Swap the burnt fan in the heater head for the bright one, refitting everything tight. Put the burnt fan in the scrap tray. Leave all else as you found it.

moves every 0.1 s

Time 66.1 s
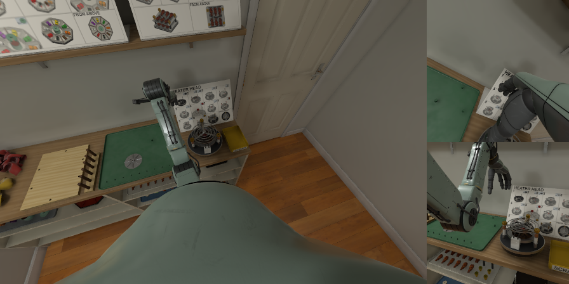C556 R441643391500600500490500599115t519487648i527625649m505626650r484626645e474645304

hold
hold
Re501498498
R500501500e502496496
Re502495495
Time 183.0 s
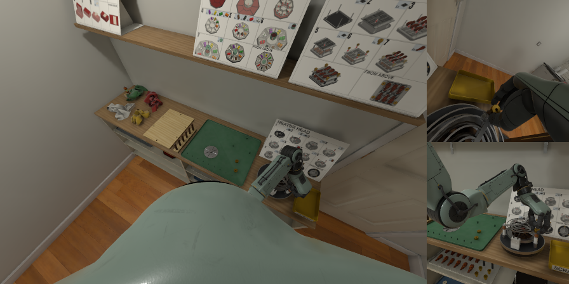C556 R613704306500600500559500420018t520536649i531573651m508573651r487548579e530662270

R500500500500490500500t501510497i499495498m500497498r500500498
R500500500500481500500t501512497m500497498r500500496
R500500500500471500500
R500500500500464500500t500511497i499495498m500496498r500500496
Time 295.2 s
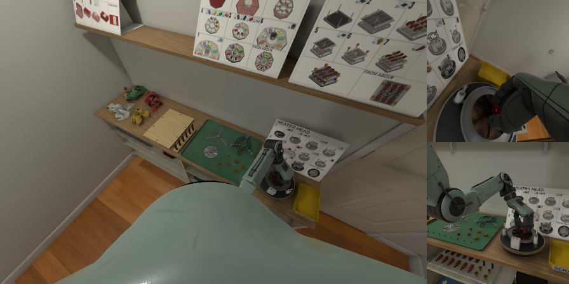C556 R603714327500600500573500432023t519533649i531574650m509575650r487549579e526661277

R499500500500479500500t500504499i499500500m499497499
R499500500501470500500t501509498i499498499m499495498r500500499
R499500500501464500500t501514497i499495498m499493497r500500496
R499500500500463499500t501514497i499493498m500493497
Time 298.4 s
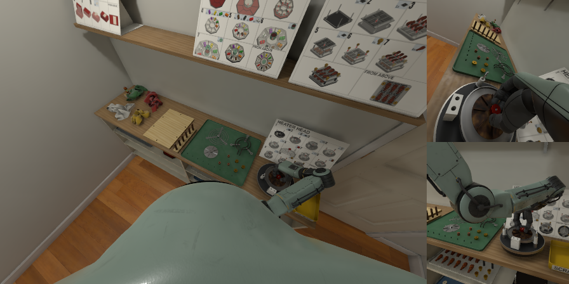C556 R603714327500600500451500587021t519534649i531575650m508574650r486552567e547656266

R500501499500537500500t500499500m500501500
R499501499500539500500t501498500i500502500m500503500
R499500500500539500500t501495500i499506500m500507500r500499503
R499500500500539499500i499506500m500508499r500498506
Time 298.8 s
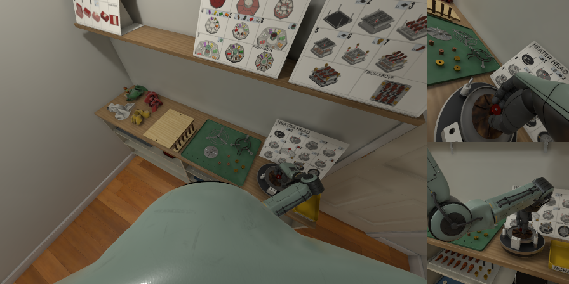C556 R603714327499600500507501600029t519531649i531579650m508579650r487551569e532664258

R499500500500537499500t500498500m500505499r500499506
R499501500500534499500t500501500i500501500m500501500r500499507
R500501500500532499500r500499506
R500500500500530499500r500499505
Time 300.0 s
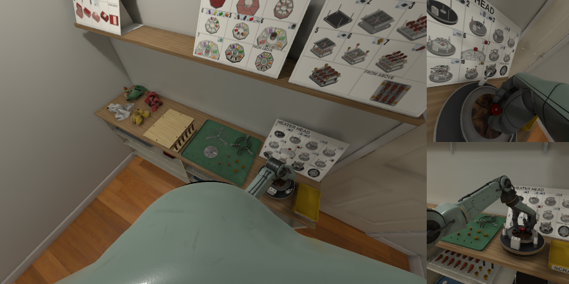C556 R603714327500600500600500509032t520531649i531581650m508582650r487548579e514668256

R500500501499534500500
R500501501499535500500
R500501501499537500500
R500500501499538500500
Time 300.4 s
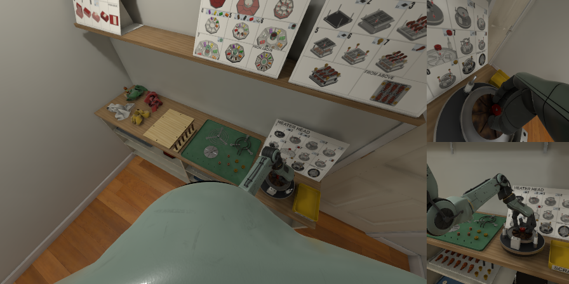C556 R603714327501600501589500455032t520531649i531581650m508582650r487548579e520665267

R500499500499534501500
R499499500499526501500
R499500500499515501500
hold
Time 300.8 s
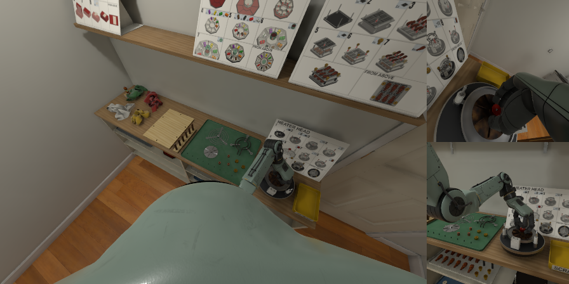C556 R602714327500600500570500429032t520531649i531581650m508582650r487548579e526661276

hold
Rt500501500i500499500m500498500
Rt500505500i500496500m500495500
Ri500496500m500494500
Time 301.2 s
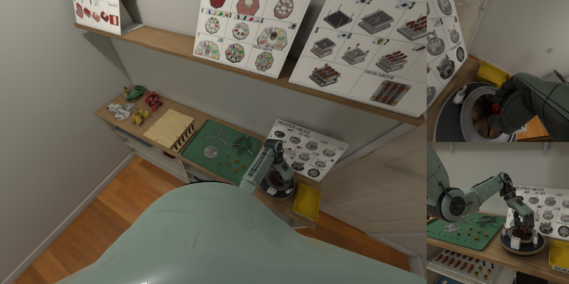C556 R602714327500600500570500429026t520534649i531579650m508579650r487548579e526660277

Rt500505500i500496500m500494500
Rt500501500i500496500m500494500
R500500500500499500500t500499500i500496500m500494500
Ri500495500m500500499
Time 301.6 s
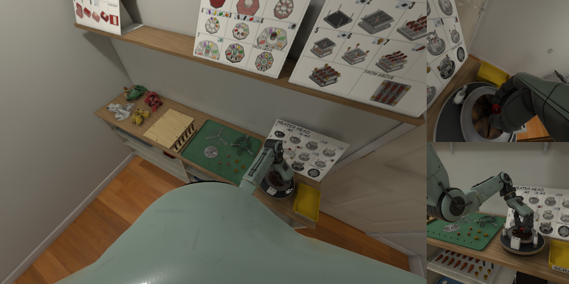C556 R603714327500600500571500430021t520534649i531575650m508574651r487548579e526661277

R500500500500498500500t500504499i500500499m500498498
R500500500500489500500t501510498i500498499m500496498r500500498
R500500500500479500500t501512497i499498499m500494498r500500496
R500500500501470500500
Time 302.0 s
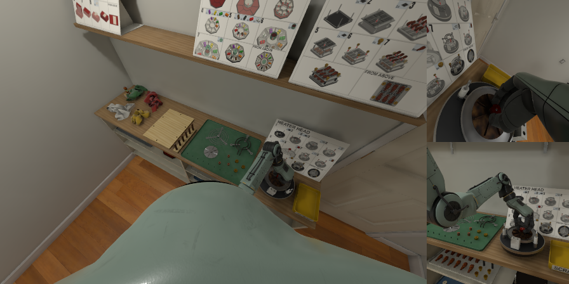C556 R603714327499600499585500447019t520536648i531574650m508574650r487548576e524663273

R500500500501464500500t500511497i499496499m500494498r500500496
R500500500500463499500t500512497m500493498r500500497
R500500500500464499500t500514496i499495498m500492497r500500497
R500500500501466500500r500501497
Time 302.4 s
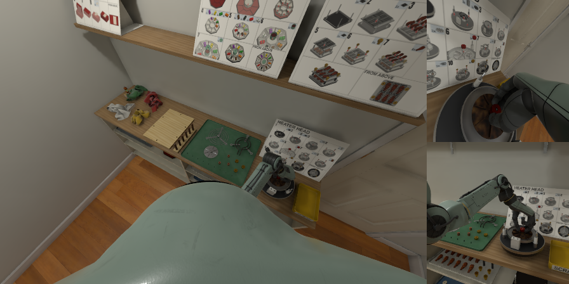C556 R602714327500600499600500500018t520536648i530574649m508573650r487548572e516667261

R500500500501467500500r500501497
R500500500501468500500r500501497
R500500500501471500500
R500500500501472500500r500501498
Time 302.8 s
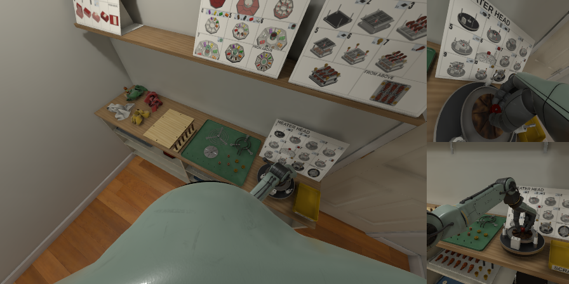C556 R603714327500600500589500545018t520537648i530574649m508573650r487550569e514668254

R500500500501472500500
R500500500500472500500
R500500500500472500500r500501499
R500500500500471500500
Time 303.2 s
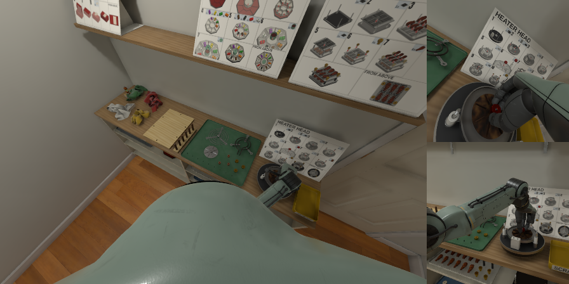C556 R603714327500600500562500578018t520537648i530574649m508573650r487551568e516668253

R500500500500470500500
R500500500500469500500
R500500500500467501500
R500500500500465501500
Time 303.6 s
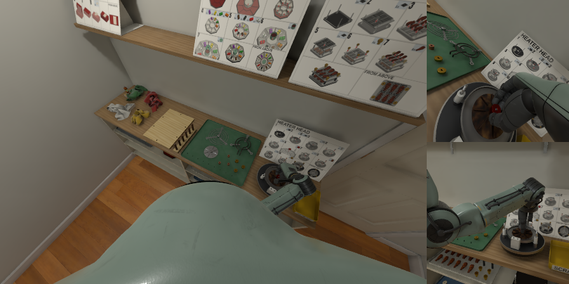C556 R603714327500600500518500598018t520537648i530574649m508573650r487551567e525666256

R500500500500463501500
R500500500500461501500t499513496i500495499
R499500500500461500500
R499500500499461500500
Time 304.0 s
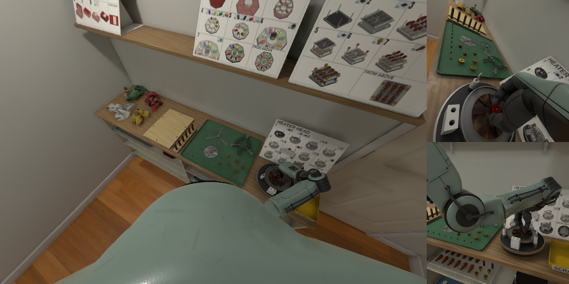C556 R602714327501600501460500592018t519537648i531574649m508573650r487551567e540660262

R500500500499466501500
R500500500500474501500
R499499500500485500500
hold
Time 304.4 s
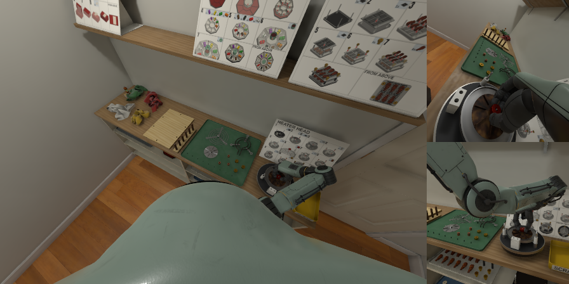C556 R602714327500600501433500574018t519536648i531573649m508573650r487551567e550653268

Rt500511497i499497499m500494497
Rt500510498m500495498
R500500500t500509498i499498499
Rt500503500i500499500m500498500
R500500500500502500500t500500499i501500500m500500501
R500500500500510500500m500501500
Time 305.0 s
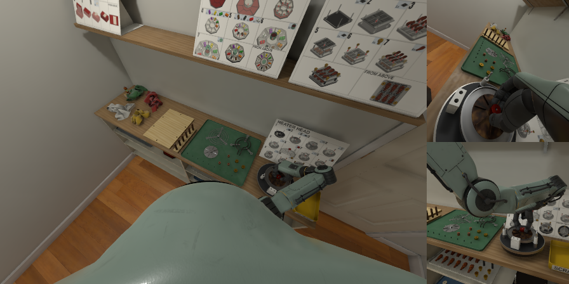C556 R603714327500600500434500575020t519535649i531574649m508574651r487551567e551653268

R500500500500519500500t500499500i500501500
R499500499500529500500t500499500m500501499
R499500499500536500500t500498500i499503500m500503500
R500500500500539500500t500496500i499505500m500504500
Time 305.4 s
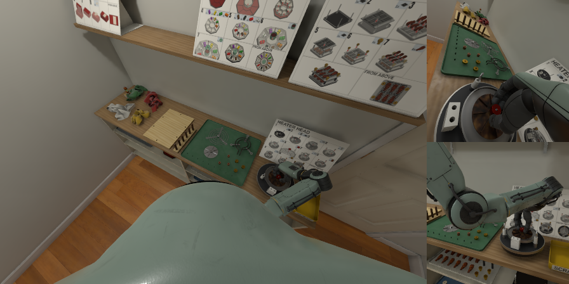C556 R602714327499600500469500595024t519533648i531576650m508576650r487551567e540660262

R500500500500540499500i500504500
R499500500500538499500m500504500r500499504
R499500500500537499500t501500500i500501500r500499506
R500500500500535499500i500501500r500499506
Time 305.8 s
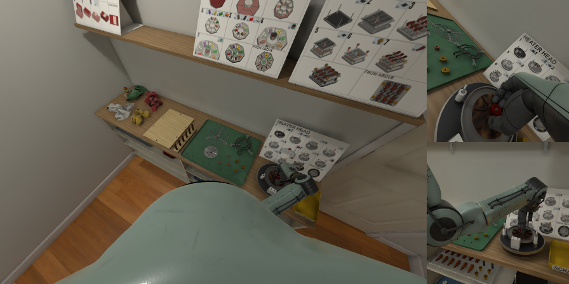C556 R602714327499600500527501596031t519530648i531580650m508581650r487550571e525666256

R500501500500532499500r500499507
R500500500500530499500i500501500r500499506
R500500500500529499500r500499505
R500500501500529499500
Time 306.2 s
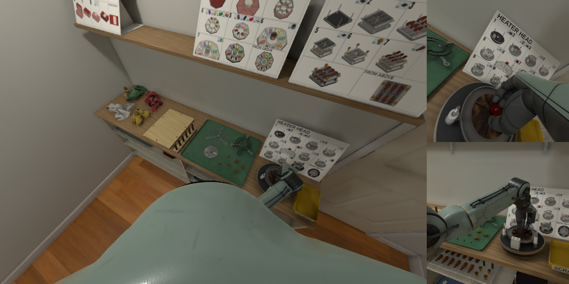C556 R603714327499600500568501574031t519531648i531581650m508581650r487549579e516668253

R500500501500528499500
R500500500500528499500
R499501500500528500500
R499501500499529500500
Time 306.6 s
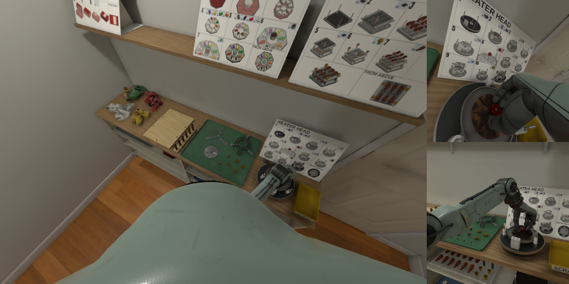C556 R603714327500600501592500538031t520531648i531581650m508581650r487549580e513668254

R500500501499531500500
R500500501499532500500
R500500501499533500500
R500500501499535500500
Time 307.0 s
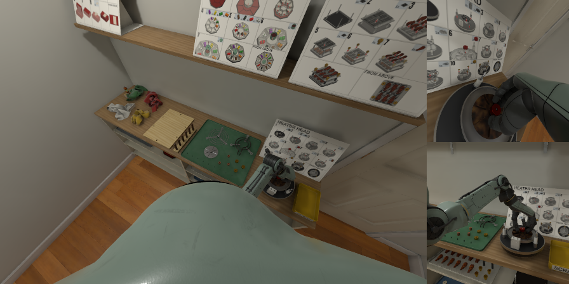C556 R603714327500600501600500491031t520531648i531581650m508581650r487549580e516667260

R500500501499537500500
R500500500499538501500
R500500500499534501500
R500499501499527501500
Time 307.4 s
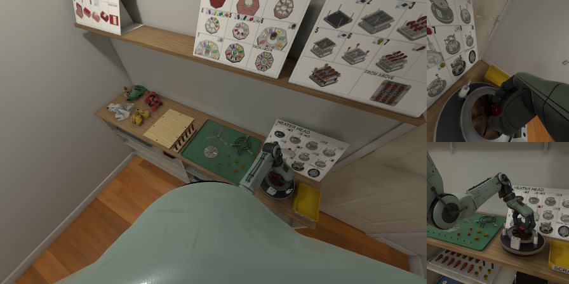C556 R603714327501600501580500440031t520531648i531581650m508581650r487549580e524663273

R500499500499517501500
hold
hold
Rm500498499
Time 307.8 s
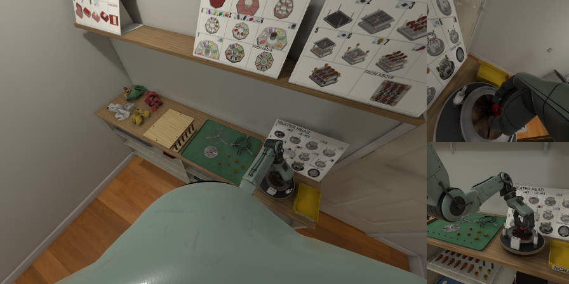C556 R603714327500600500570500429031t520531648i531581650m508581650r487549580e527660277

Rt500503500i500497500m500495499
Rt500504501i500496501m500495500
R500501500500499500500i500496500m500496500
Rt500504500i500495500m500496500
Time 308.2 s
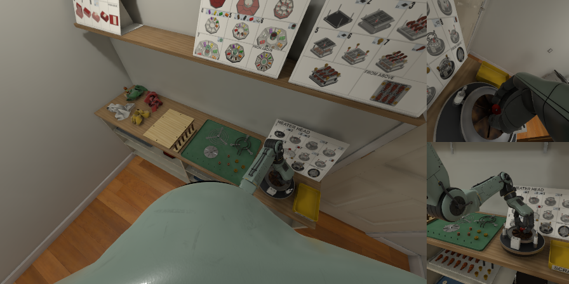C556 R603714327500600500571500429024t520534649i531578650m508576650r487549580e526660277

Rt500501500i500494500m500495500
Rm501500500
R500500500500498500500i500494500m500501500
R500500501500489500500t500507498i499498499m500497499
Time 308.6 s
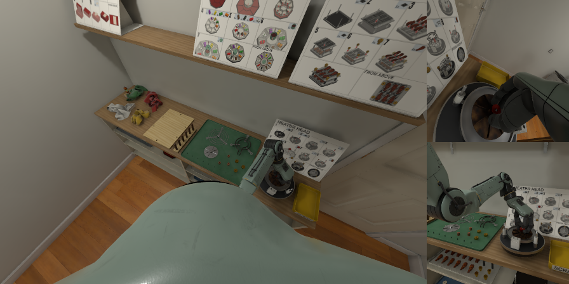C556 R603714327500600500572500430021t520534649i531573651m509575650r487549580e526661276

R499500500500479500500t501512497i499497498m499494498r500500496
R499500499500470500500t501513497i499497498m499493498
R499499499501464500500t500513497i499495498m500493497
R500499499501463499500t499513496i499494498m500493497r500500497
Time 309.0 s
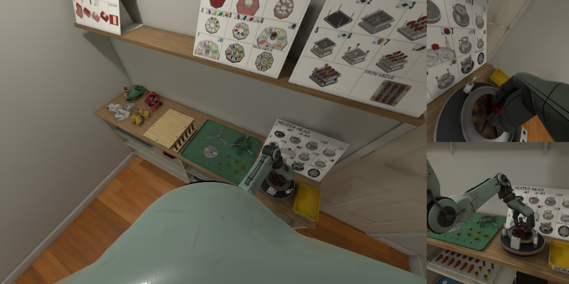C556 R603714327499600500594501466019t521536649i531573650m508574650r487549576e520665266

R500499499501463499500t498514496i499493498m500492497r500500497
R500499499500465499500r500500497
R500499499500467499500r500501497
R500499499501469500500
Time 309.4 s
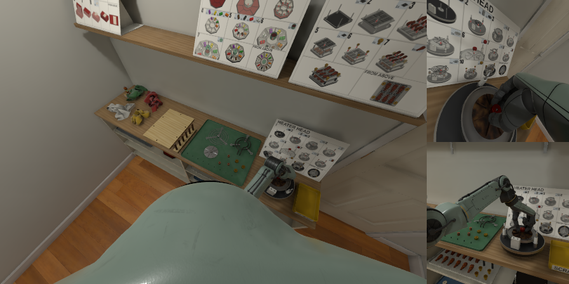C556 R603714327500600499598500518018t521536649i531573650m508574650r487549572e514668256

R500499499501470500500r500501497
R500499499501471500500
R500499499501471500500r500501497
R500499499501472500500
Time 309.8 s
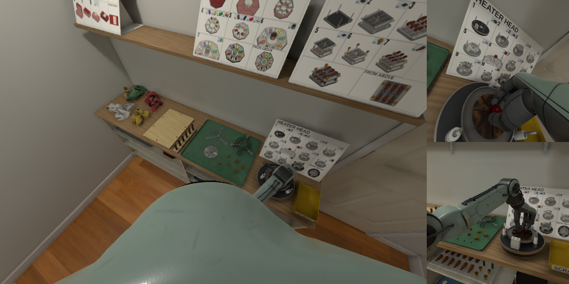C556 R602714327500600500581500559018t521536649i531573650m508574650r487550569e514668253

R501499499500472500500
R501500499500471500500
R501500499500470501500
R501499499500469501500
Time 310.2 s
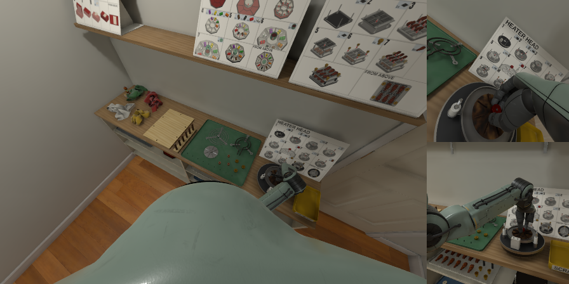C556 R603714327500600500548500588018t521536649i531573650m508574650r487551568e519667254

R501499499500467501500
R501500500501465501500
R501500500500462501500
R501499500500460500500
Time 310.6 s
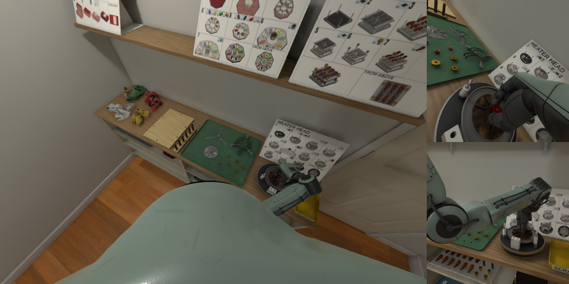C556 R603714327500600500497500600018t521536649i531572650m508574650r487551568e532664259

R501500500500460501500
R501500500500461501500
R501499500500466501500t497514496i499495498r500501500
R501499500499473501500
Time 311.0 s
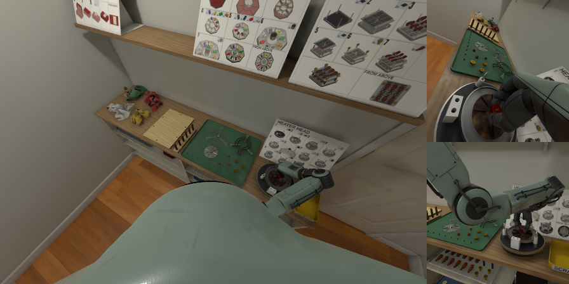C556 R602714327500600501444500583018t521536649i531572650m508574650r487551568e547656266

R501499500499485501500
R501499501500495500500
R500499500500499500500
hold
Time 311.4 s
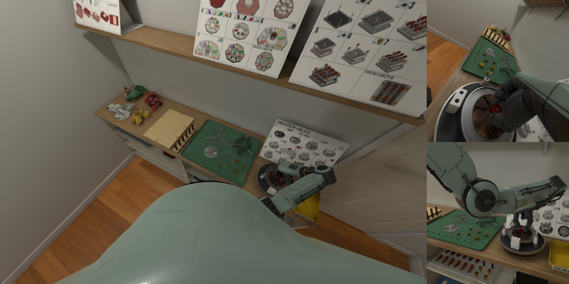C556 R602714327500600501433500574018t520536649i531573649m508574650r487552568e551653268

Rt498511497i499496499m500493497
R501500501t500504499i500498500m500497499
R501500501500501500500t501500500i500501500m499500500
R500500501500509500500t500499500m500501500
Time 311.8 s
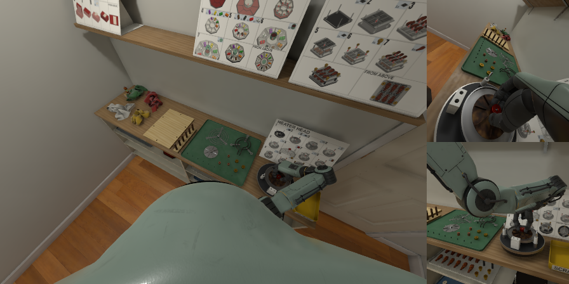C556 R603714327500600500433500575020t521535649i531573650m508575650r487552568e551653268

R500500500500520500500i500501500
R500500500500529500500t499499500i500501500m500501500
R500500499500536500500t500498500i500503500m500503500
R499500499500539499500t500495500i500507500m500506500r500499503
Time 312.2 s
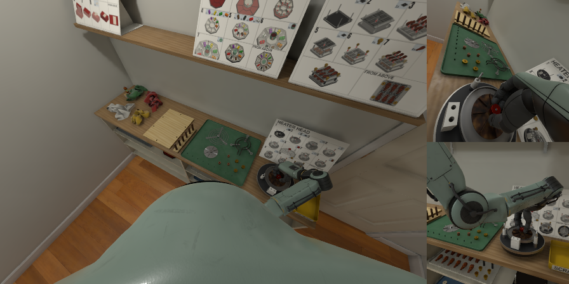C556 R603714327499600500469500595024t520534649i532576650m508577650r487552568e540660262

R499500500500540499500i499507500r500497507
R499500500500538500500t500498500r500497508
R500501500500536499500i499501500r500498507
R500501500500534499500i500499500r500500505
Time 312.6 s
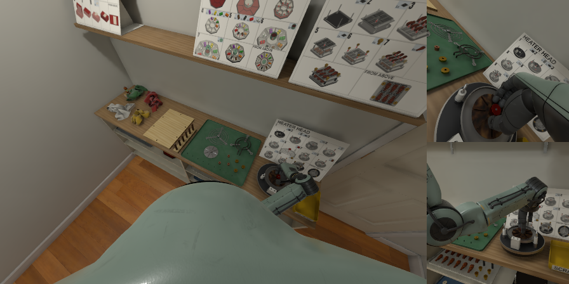C556 R603714327499600500527501596033t520530649i531583650m508582650r487548576e525666256

R499500500500532499500
R499500500500531499500r500500502
R499501500500529499500
R499501501500528499500
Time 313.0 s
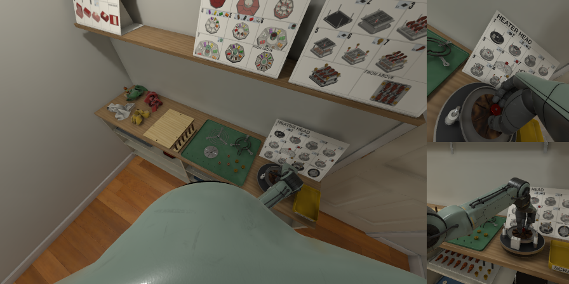C556 R603713327500600500568500574033t520530649i531581650m508582650r487548579e516668253

R500501501500528499500
R500500500500528500500
R499500500499528500500
R499500500499529500500
